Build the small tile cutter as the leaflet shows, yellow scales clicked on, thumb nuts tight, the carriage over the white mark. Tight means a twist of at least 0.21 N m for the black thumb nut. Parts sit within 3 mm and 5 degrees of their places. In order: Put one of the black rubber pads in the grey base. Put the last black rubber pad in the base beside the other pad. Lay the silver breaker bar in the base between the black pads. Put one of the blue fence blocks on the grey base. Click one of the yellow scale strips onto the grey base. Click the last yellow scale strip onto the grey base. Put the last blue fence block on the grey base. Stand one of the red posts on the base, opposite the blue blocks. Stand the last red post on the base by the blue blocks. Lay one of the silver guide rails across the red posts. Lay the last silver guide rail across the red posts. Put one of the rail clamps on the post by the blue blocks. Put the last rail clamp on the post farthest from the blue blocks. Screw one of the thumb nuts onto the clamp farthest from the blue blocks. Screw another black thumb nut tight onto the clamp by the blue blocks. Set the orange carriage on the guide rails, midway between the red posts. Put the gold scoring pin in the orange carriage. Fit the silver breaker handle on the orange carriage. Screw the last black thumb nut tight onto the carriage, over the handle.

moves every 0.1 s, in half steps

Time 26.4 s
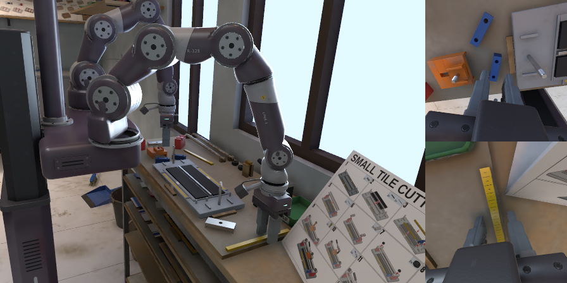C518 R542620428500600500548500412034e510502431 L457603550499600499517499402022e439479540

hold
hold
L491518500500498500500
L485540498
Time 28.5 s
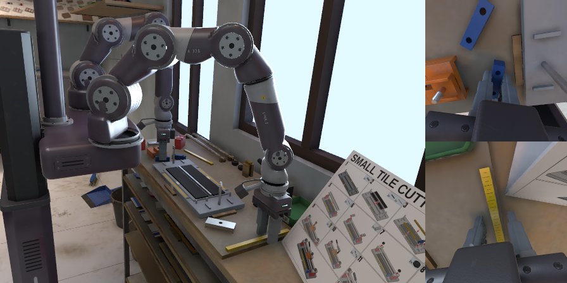C518 R543620428500600500548500412034e510502431 L455616549499600500518500402015e446491545

L501428494
L504410484500498500500
L514404467500496500500
L524408449499494502500
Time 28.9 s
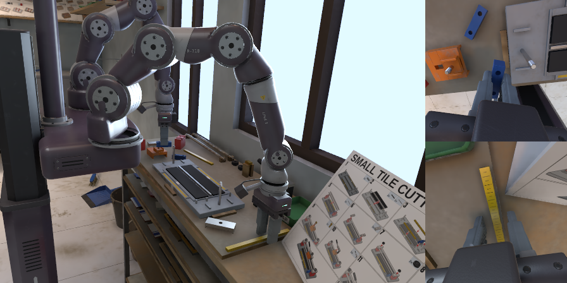C518 R542620428500600500548500412034e510502431 L457598544500600501520501402015e437476537

L533424429499492502500
L539442414497490501500
L545464404496490500500
L548480399497490498500
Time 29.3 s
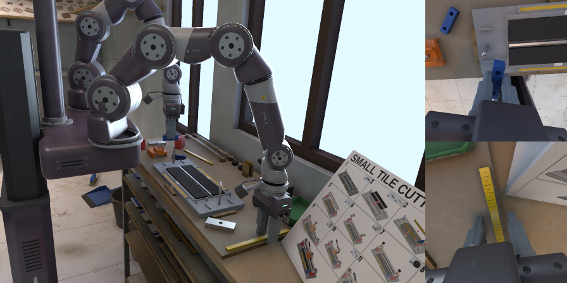C518 R542620428500600500548500412034e510502431 L466587527499600501527501404015e432469524

L548496396498488499500
L548506396497488498500
L548514396496488500500
L548520396496488500500
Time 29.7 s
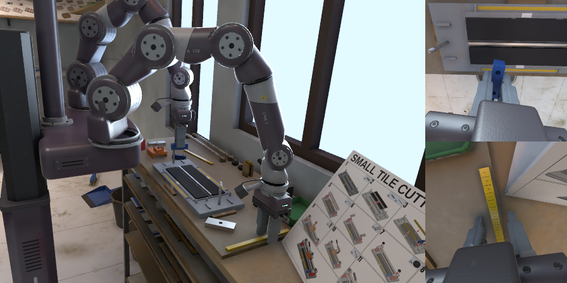C518 R542620428500600500548500412034e510502431 L477589506498600501535502406015e439472512

L547526398497490498500
L546530399497490498500
L546534399498488499500
L545536401498488499500
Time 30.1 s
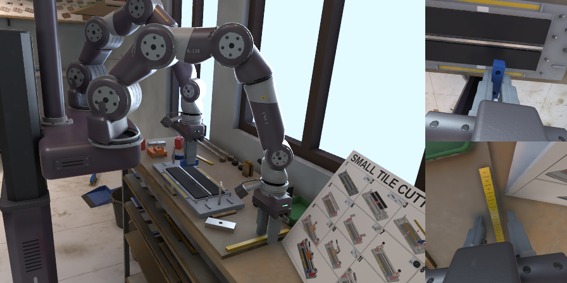C518 R542620428500600500548500412034e510501431 L487596485498600501543502410015e447481500

L544538406497490498500
L541540411497490498500
L535536423499492497500
L527530437499494497500
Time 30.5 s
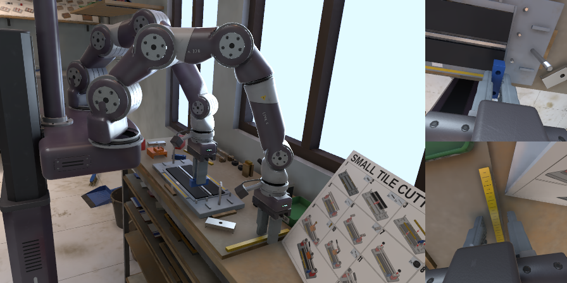C518 R543620428500600500548500412034e510501431 L496604468499600501549502413015e454493489

L519520458
L508512477498496499500
L503504490498498499500
hold
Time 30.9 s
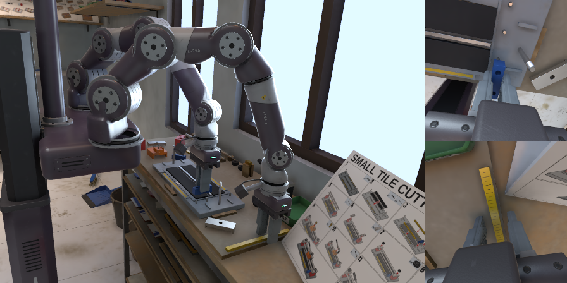C518 R542620428500600500548500412034e510501431 L498606464499600500550501413015e456498486

hold
hold
L497514501
L497528501
L497528501501500498500
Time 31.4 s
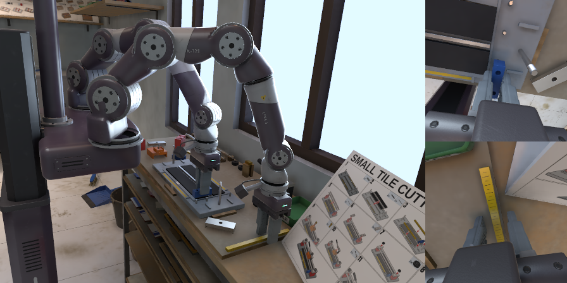C518 R542620428500600500548500412034e510501431 L498609464499600500550501413015e457500485

L497520501
L497518501
L497520501
L497514501
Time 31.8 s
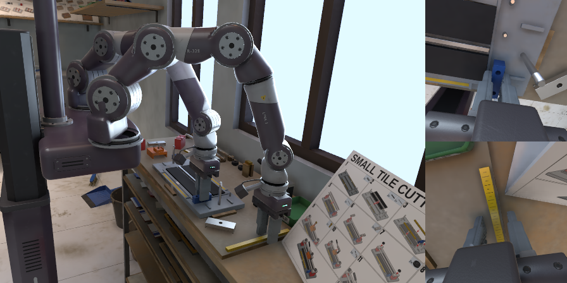C518 R542620428500600500548500412034e510501431 L498614464500600501550501413015e458504484

hold
hold
R497498501501500498466 L497502501500500500513
hold
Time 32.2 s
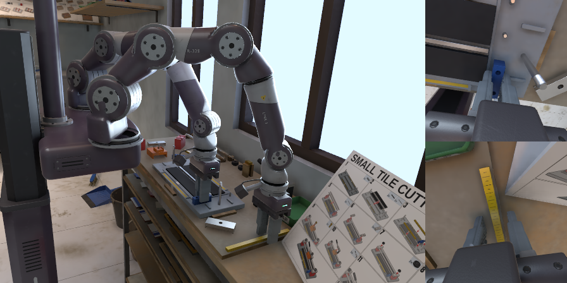C518 R542620428500600500548500412022e510501431 L498614464499600501550501413017e458504484

hold
hold
R497486501 L498486503
R497468501 L497466505
